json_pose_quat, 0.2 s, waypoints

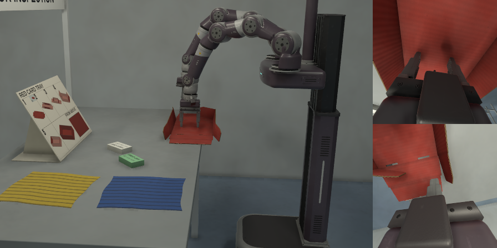R 538 -201 86, 12 19 -97, 99 3 13, 0. L 480 2 15, 0 0 -100, -100 -6 0, 70. Base. Camera 266 2083 580, 11 -96 -26, -99 -11 1
{"right": {"position": [0.538, -0.201, 0.086], "rotation": [0.023, -0.689, -0.716, -0.110], "gripper": 0.000}, "left": {"position": [0.480, 0.002, 0.015], "rotation": [0.001, -0.727, 0.687, -0.003], "gripper": 0.070}, "base": [0.000, 0.000, 0.000]}

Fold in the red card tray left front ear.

{"right": {"position": [0.577, -0.199, 0.086], "rotation": [0.007, -0.690, -0.713, -0.122]}, "left": {"position": [0.478, 0.004, 0.010], "rotation": [0.003, -0.727, 0.687, -0.004]}}
